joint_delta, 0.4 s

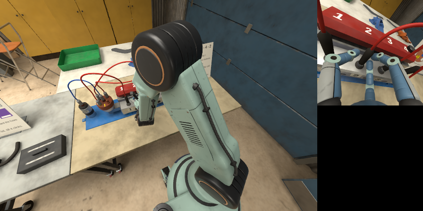R joints -28 31 135 -143 61 -97, 516 138 152, 92 -9 -39, -11 -99 -3, 24, tips 0 -36 147, 10 5 146, -12 5 146. Torso joints 305. Base. Head -20 55. Camera 38 185 697, 54 -20 -82, -34 -94 0

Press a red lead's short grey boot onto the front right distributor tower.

R469514567540615606501t500500500i502501500m500501500 B500500500
